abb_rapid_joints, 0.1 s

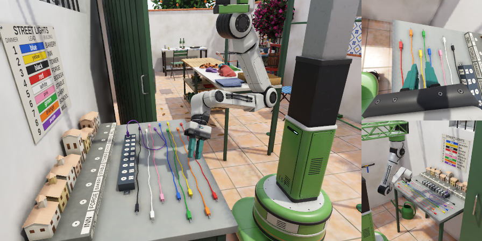R joints -13 -35 -19 140 15 -74 103, 537 202 111, 28 60 -75, 91 8 40, 21. Torso joints 592. Base. Camera 681 929 562, -12 -92 -38, -99 15 -3
MoveAbsJ [-13.0,-34.5,-18.6,140.2,15.3,-74.2,103.2], vmax, fine, tool0;
g_MoveTo 20.8;
Set_torso [591.5];
Set_base [0.0,0.0,0.0];

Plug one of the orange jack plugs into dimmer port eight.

MoveAbsJ [-10.7,-28.6,-20.5,133.9,27.3,-77.5,109.1], vmax, fine, tool0;
Set_base [0.2,0.2,0.0];
